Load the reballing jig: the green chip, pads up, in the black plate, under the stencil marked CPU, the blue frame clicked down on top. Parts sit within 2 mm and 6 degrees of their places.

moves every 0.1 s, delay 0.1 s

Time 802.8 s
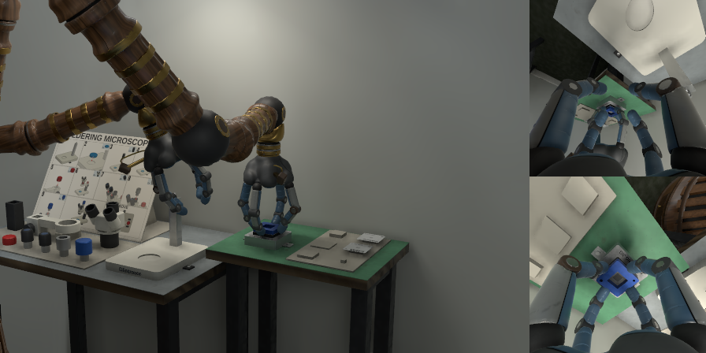C513 R503630676501600499412501548053t500463678i536500678m500536678r464500678e469557578 L456613671540591506420532550062t500541679i540500679m500459679r459500679e327576671

Rt500499499i501500499m500501499r499500499
Rt500498499i502500499m500502499r498500499
Rt500498500m500503500r497500500
Rm500502500r498500500
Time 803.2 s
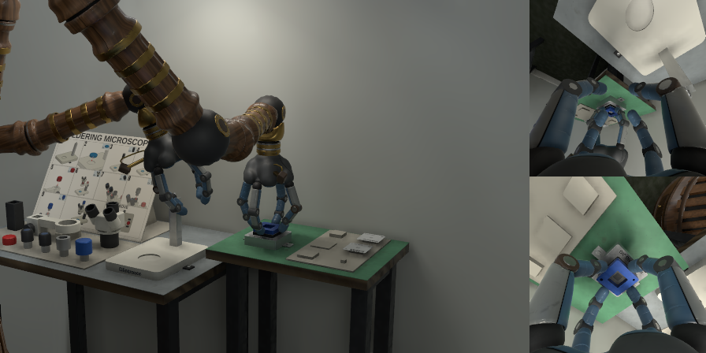C513 R503629676501600499412501548058t500461677i539500678m500539677r461500677e469557578 L456613671540591506420532550062t500541679i540500679m500459679r459500679e327576671

R500498498t500499501i503500501m500503501r498500501
R500495496501500500500t500498501i504500501m500503501r498500501
R500488489503500498500t500497501r497500501
R500481481504500495500m500502501
R502478472506500493500t500498501e489518464
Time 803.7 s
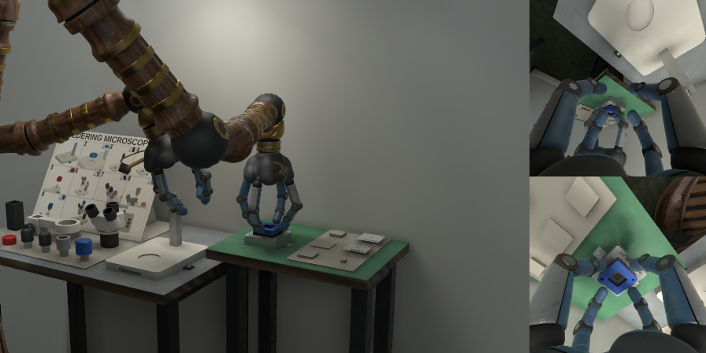C513 R503626673503600502412502548065t500458678i543500678m500542678r458500678e467561571 L456613671540591506420532550062t500541679i540500679m500459679r459500679e327576671

R502480465508500492500
R502482462508500491500m500501500
R502484465507500491500
R502485468507500492500
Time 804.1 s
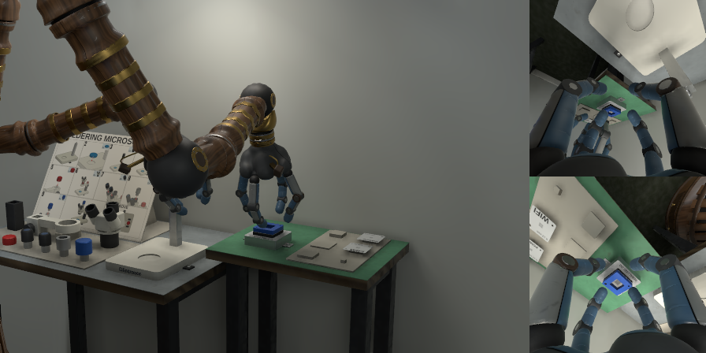C513 R505618661514598513413506548067t500456679i543500678m500543679r457500678e458569556 L456613671540591506420532550062t500541679i540500679m500459679r459500679e327577671

R502486469507500492500
R502487472506500493500
R501488476505500494500
R501490477504501494500
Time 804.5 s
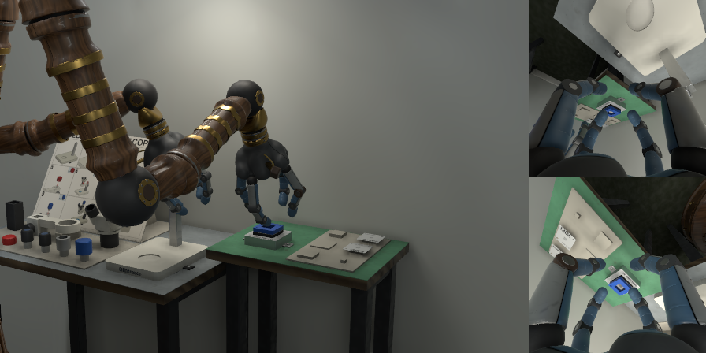C513 R506611648525594524414510549068t500456679i543500678m500544679r457500678e437578547 L456613671540591506420532550062t500541679i540500679m500459679r459500679e327577671

R501490479504501494500
R501490481504500494500
R500492484503500495500
R499496491
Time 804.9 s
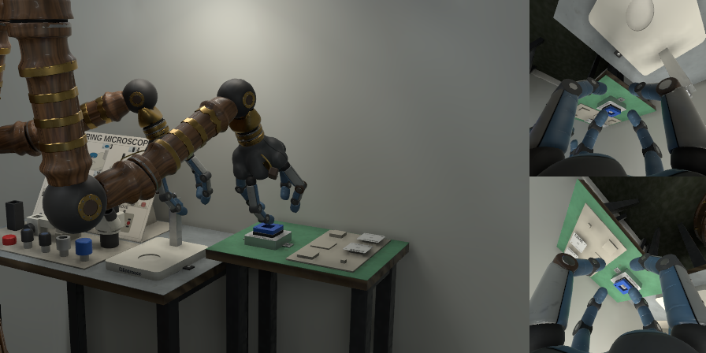C513 R507606639532589531414514550068t500456679i543500678m500544679r457500678e413582553 L456613671540591506420532550062t500541679i540500679m500459679r459500679e327577671

R500499497
hold
hold
hold
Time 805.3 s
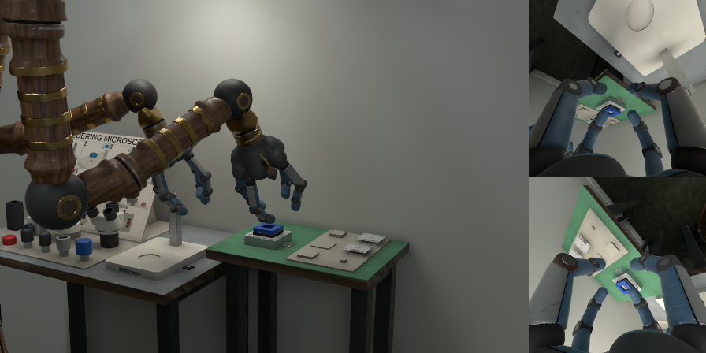C513 R508606637534588532415515550068t500456679i543500678m500544679r457500678e407582556 L456613671540591506420532550062t500541679i540500679m500459679r459500679e327577671

hold
hold
hold
R499500499
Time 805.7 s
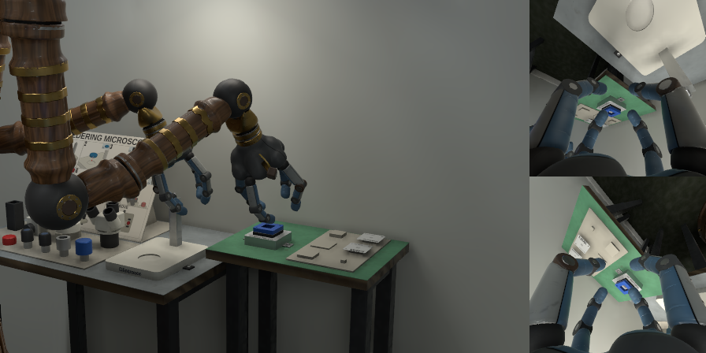C513 R507605637535588532415515550068t500456679i543500678m500544679r457500678e407582556 L455613671540591506420532550062t500541679i540500679m500459679r459500679e327577671

hold
hold
hold
hold
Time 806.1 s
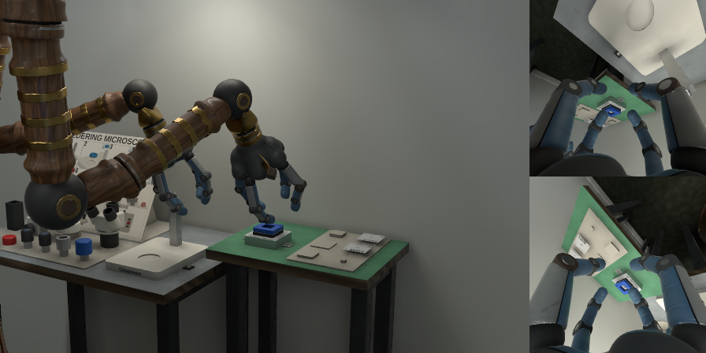C513 R507606637535588532415515550068t500456679i543500678m500544679r457500678e406582556 L456613671540591506420532550062t500541679i540500679m500459679r459500679e327577671

hold
hold
hold
hold
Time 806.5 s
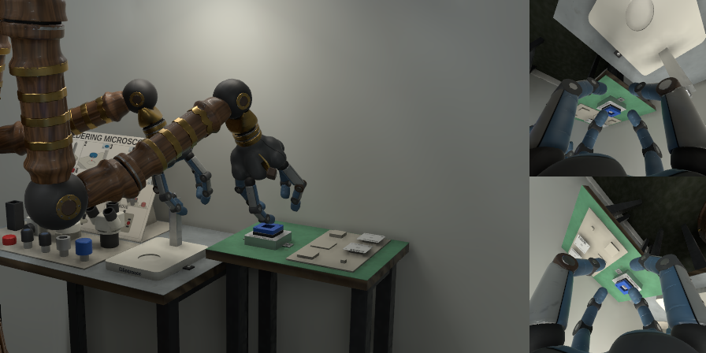C513 R507606637535588532415515550068t500456679i543500678m500544679r457500678e406582556 L456613671540591506420532550062t500541679i540500679m500459679r459500679e327577671

hold
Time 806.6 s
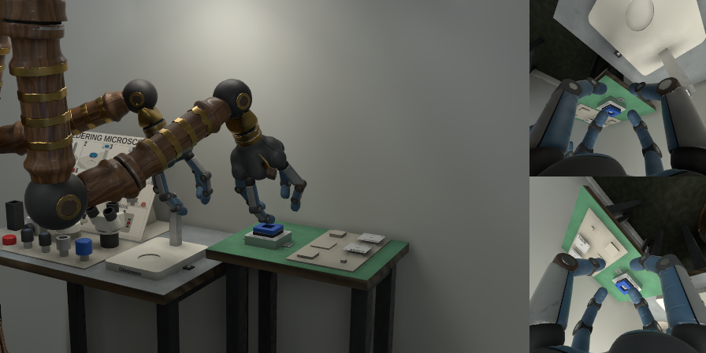C513 R507606637535588532415515550068t500456679i543500678m500544679r457500678e406582556 L456613671540591506420532550062t500541679i540500679m500459679r459500679e327577671

R499499499
done
